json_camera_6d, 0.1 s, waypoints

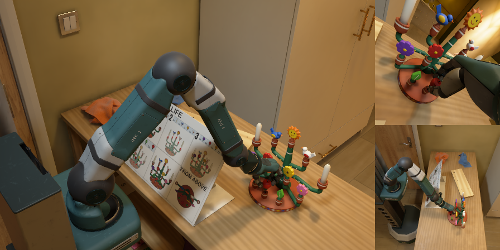R 261 190 1298, 11 73 67, 93 -31 19, 23, tips 15 28 124, 21 65 126, 4 67 125. Base. Camera 1015, 1 -80 -60
{"arm": {"position": [0.261, 0.190, 1.298], "rotation": [-0.350, -0.605, 0.715, 0.930, -0.314, 0.190], "gripper": 0.023, "thumb": [0.015, 0.028, 0.124], "index": [0.021, 0.065, 0.126], "middle": [0.004, 0.067, 0.125]}, "base": [0.000, 0.000, 0.000]}

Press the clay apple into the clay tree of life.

{"arm": {"position": [0.260, 0.206, 1.312], "rotation": [-0.351, -0.602, 0.717, 0.934, -0.277, 0.224], "gripper": 0.008, "thumb": [0.015, 0.036, 0.122], "index": [0.021, 0.060, 0.124], "middle": [0.004, 0.064, 0.124]}, "base": [0.001, 0.000, 0.000]}
